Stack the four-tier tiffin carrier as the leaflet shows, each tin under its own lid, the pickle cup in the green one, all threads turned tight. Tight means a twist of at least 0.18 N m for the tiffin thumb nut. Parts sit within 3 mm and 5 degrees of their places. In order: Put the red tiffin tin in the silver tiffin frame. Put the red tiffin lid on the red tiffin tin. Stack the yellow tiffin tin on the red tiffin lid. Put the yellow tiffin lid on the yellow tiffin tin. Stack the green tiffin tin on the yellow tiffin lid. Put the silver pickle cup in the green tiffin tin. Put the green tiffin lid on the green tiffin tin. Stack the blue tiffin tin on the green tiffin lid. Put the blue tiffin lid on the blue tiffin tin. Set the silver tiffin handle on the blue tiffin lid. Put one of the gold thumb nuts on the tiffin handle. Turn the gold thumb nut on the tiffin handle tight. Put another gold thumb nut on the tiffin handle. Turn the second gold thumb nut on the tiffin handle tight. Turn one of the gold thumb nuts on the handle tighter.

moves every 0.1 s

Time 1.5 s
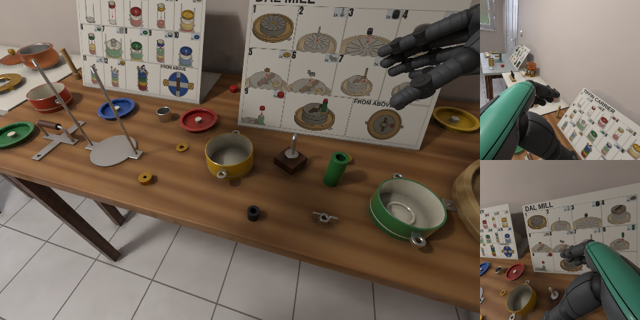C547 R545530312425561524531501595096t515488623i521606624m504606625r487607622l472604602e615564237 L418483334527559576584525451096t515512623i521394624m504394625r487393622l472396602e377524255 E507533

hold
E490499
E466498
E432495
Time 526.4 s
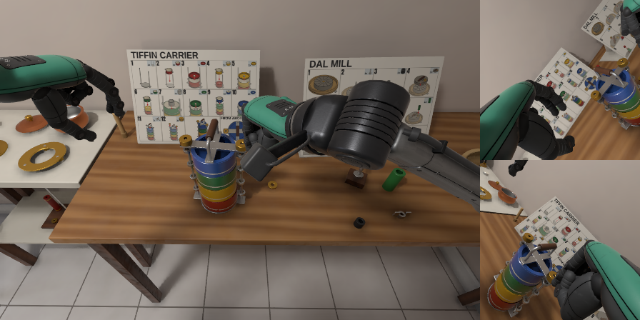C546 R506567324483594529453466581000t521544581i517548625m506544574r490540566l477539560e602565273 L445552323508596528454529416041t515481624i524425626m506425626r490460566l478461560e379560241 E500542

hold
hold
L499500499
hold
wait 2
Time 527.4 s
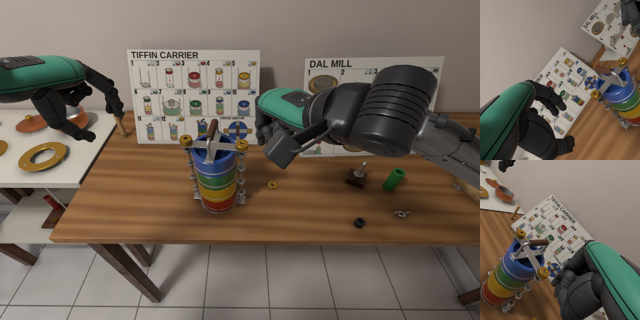C546 R513563326485594530453467582000t521544581i517548625m506544574r490540566l477539560e607562270 L445552323508596528454529416041t515481624i524425626m506425626r490460566l478461560e379561240 E500542

R541481513500501498500
R542481513500500498500e525476478
R542481513500500498500e523475477
R542481513500501498500
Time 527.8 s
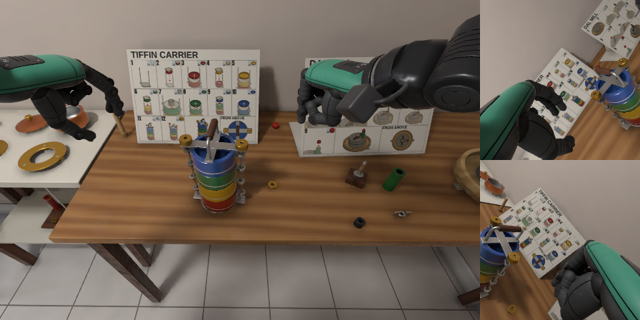C546 R531555332487595530452468582000t521544581i517548625m506544574r490540566l477539560e617552261 L445552323508595529454529416041t515481624i524425626m506425626r490460566l478461560e379561240 E500542

R538482511500501498500
R532485510500501498500
R524489508
R516493505
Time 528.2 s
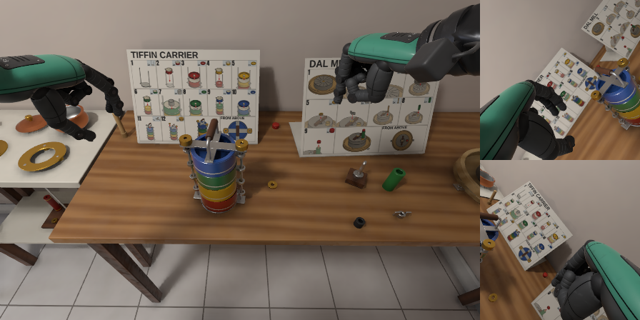C546 R545549336490595530452469582000t521544581i517548625m506544574r490540566l477539560e622546254 L445552323508595529454529416041t515481624i524425626m506425626r490460566l478461560e379561240 E500542

R508497502
hold
hold
hold
Rt500500502i500503501m500500501
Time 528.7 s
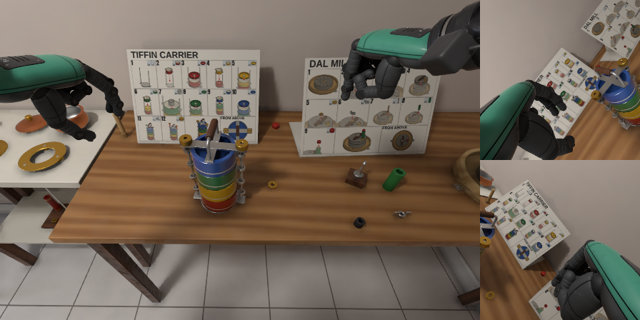C546 R547548336490595530453469582000t521544581i517548625m506544574r490540566l477539560e623545253 L445552323508595529454529416041t515481624i524425626m506425626r490460566l478461560e379561240 E500542

Rt499498518i499517504m500501512r500499505
Rt496481538i500535504m498514535r499501524l501498514
Rt495458539i502545500m498537546r498527550l499510538
Rt495449522i504539496m498557535r497555548l494543546
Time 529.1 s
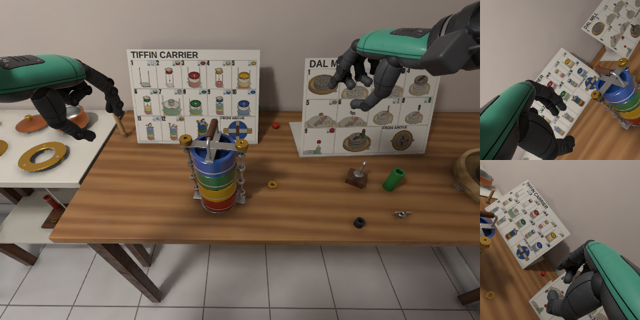C546 R547548336490595530453469582048t517515623i518588628m504568619r489553609l477541591e623545253 L445552323508595529454529416041t515481624i524425626m506425626r490460566l478461560e379561240 E500542

Rt498464505i504525495m500541514r498562525l493562526
Rm500524501r500533505l495551502
Rt500493498m500511499r500516498l501522495
Rr500507499l501507497
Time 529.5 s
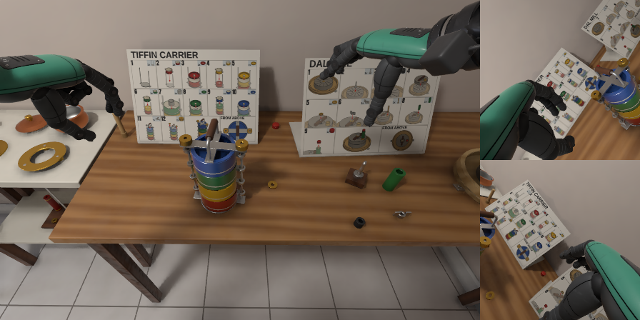C546 R547548336490595530453469582096t515489623i521603625m504605625r487603622l472601604e623545253 L445552323508595529454529416041t515481624i524425626m506425626r490460566l478461560e379561240 E500542

Rr500506499l500504498
hold
hold
hold
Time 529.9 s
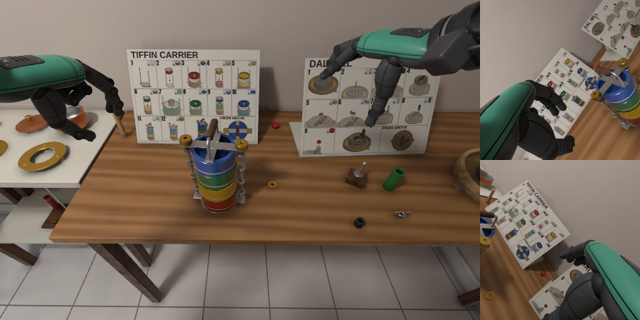C546 R547548336490595530453469582096t515487623i521603625m504606625r488607622l472604602e623545253 L445552323508595529454529416041t515481624i524425626m506425626r490460566l478461560e379561240 E500542

hold
hold
hold
hold
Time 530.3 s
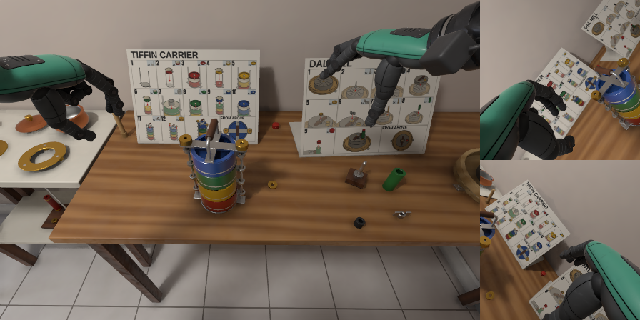C546 R547548336490595530453469582096t515487623i521604625m504606625r488607622l471604602e623545253 L445552323508595529454529416041t515481624i524425626m506425626r490460566l478461560e379561240 E500542

hold
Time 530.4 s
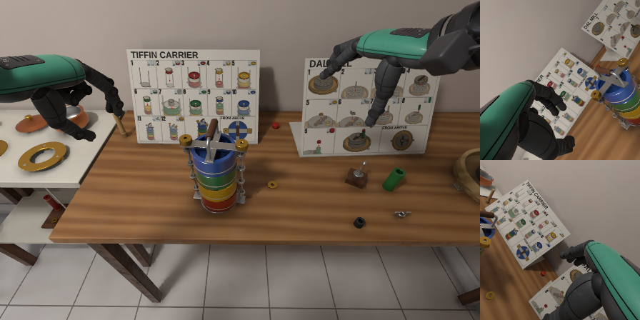C546 R547548336490595530453469582096t515487623i521604625m504606625r488607622l471604602e623545253 L445552323508595529454529416041t515481624i524425626m506425626r490460566l478461560e379561240 E500542

hold
hold
hold
hold
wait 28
done
